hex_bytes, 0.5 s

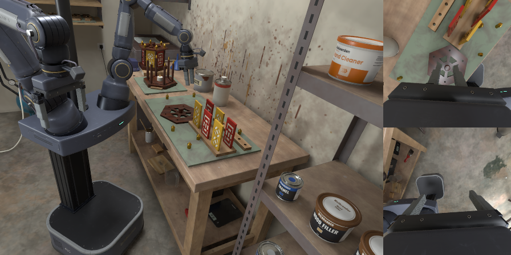R -322 359 614, 0 100 0, -46 0 -89, 110. L 36 455 1217, 19 97 -13, -58 0 -82, 31. Base. Camera 1546, 5 51 86, 100 -10 0

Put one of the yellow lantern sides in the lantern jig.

8067FD801800800800000BB4A5D96D71671CC7BB90800800800
